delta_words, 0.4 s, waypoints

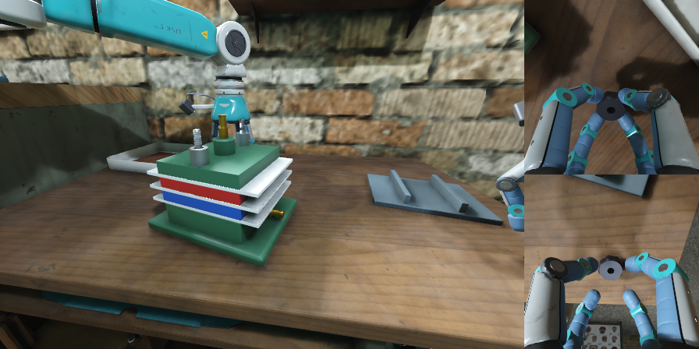R 295 126 155, -1 100 0, 62 1 -78, 42, tips 0 -28 123, 28 0 123, 0 28 123, -28 0 123. L -68 131 445, -1 100 0, -94 -1 34, 25, tips 0 19 123, 20 0 122, 0 -19 123, -18 0 123. Base. Head 10 22. Camera 172, 0 38 93, 100 0 0

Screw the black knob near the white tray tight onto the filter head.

R right 0t500499500i501500500m500500500r499500500 L right 11 up 97 near 38 close 15t500491495i488500495m500514494r513500493
